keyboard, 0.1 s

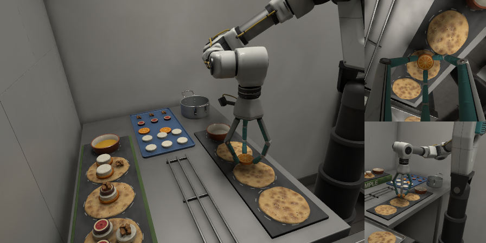R 164 445 607, 0 100 0, 93 0 37, 45, tips 0 -29 199, 26 14 199, -25 15 199. Base. Camera 499, -3 45 89, 100 7 0

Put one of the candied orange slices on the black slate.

> d3 f6 s4 x15
